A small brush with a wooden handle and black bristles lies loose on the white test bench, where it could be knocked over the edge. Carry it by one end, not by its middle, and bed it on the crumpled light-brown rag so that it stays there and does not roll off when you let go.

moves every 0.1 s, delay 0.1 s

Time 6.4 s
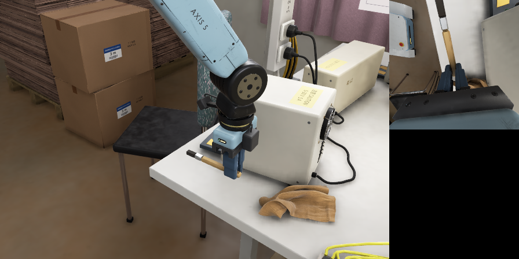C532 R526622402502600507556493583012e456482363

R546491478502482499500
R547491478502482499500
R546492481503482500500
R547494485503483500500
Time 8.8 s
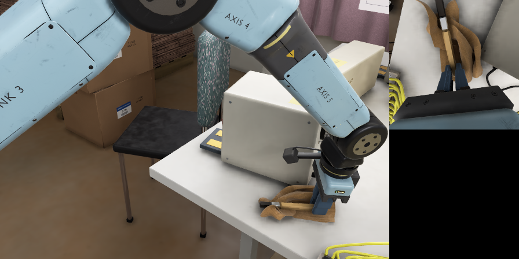C532 R569638392496598518504482598012e493508346

hold
hold
hold
R499498500500500500514
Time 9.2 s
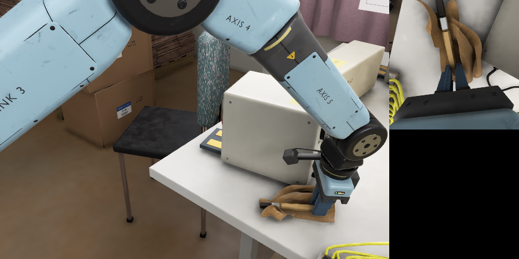C532 R569638392496598518504482598012e493509346

hold
hold
hold
hold
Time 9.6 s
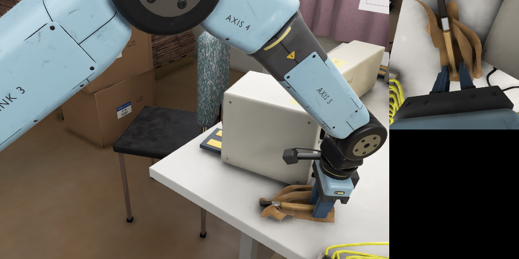C532 R569638392496598518504482598026e493509346

hold
R500495499
R500488499
R500478499
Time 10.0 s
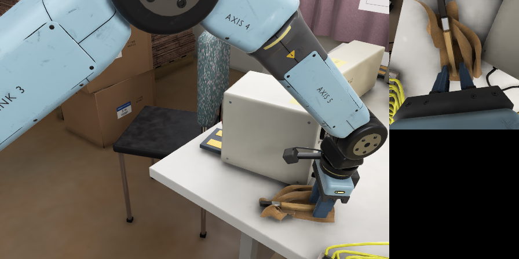C532 R569637392496598518504482598026e493509346

R500471499
R501464497500500500540
R504456493500500500540e488482490
R506453490500500500540e488482488
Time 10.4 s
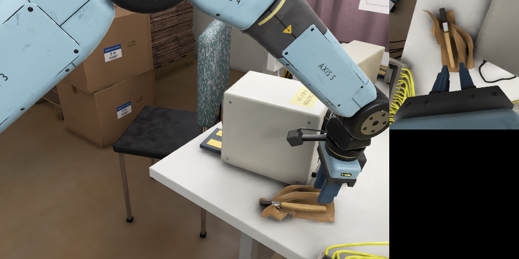C532 R569624391496598518504482598026e489503345

R507456488500500500540
R506464489500500500540
R505473490500500501540
R503483495500500500539
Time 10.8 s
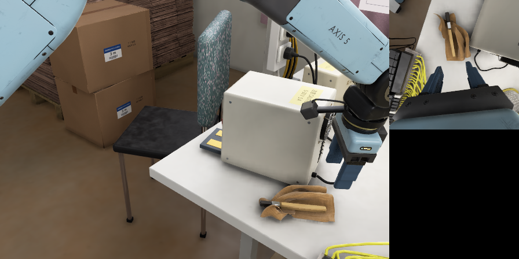C532 R572608386496598518504482598059e484496340

R501492498
hold
hold
hold
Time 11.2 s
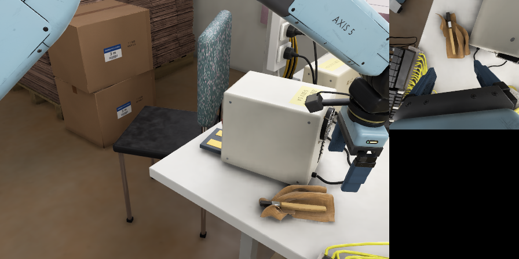C532 R573605386496598518504482598094e483495339

hold
hold
hold
hold
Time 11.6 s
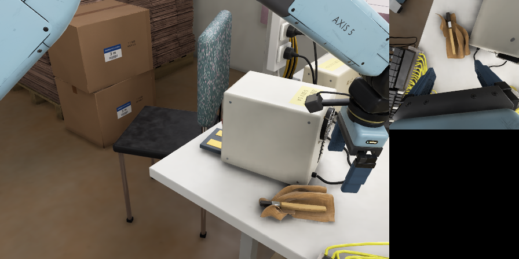C532 R573605386496598518504482598094e483495339

hold
hold
hold
hold
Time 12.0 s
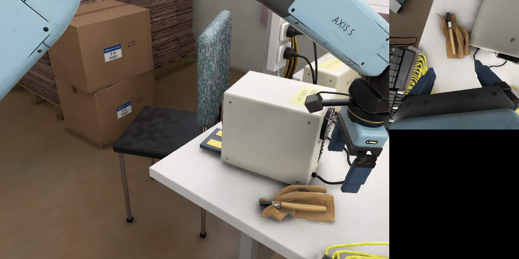C532 R573605386496598518504482598094e483495339

hold
hold
hold
hold
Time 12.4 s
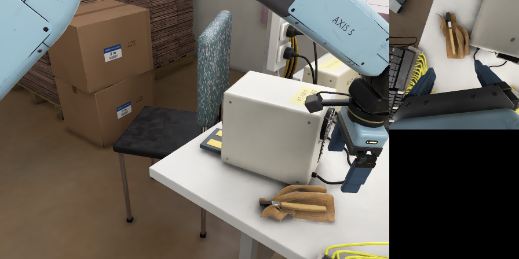C532 R573605386496598518504482598094e483495339

done
